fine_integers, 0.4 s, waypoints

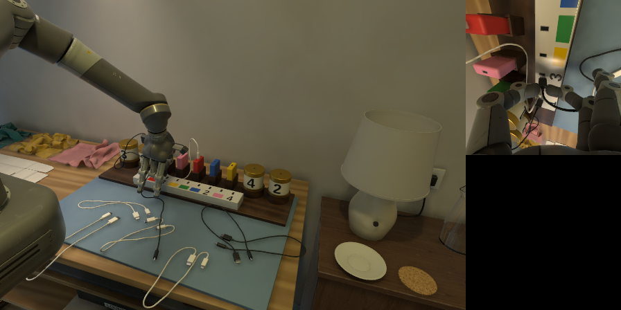R 698 123 95, 28 15 -95, -96 -1 -29, 9, tips 0 -18 159, 30 100 174, 0 14 160, -30 105 172. Base. Camera -74 -423 627, 84 30 -45, 36 -93 4
69815,12312,9519,-20348,19621,-1459,913,0,-1817,15876,3034,10005,17436,0,1426,16014,-3034,10476,17220,0,0,0

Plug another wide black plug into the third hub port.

70058,12572,10035,-21009,20442,-163,0,0,-876,15325,3034,9832,17522,0,13,15238,-3034,10440,17241,10,0,0
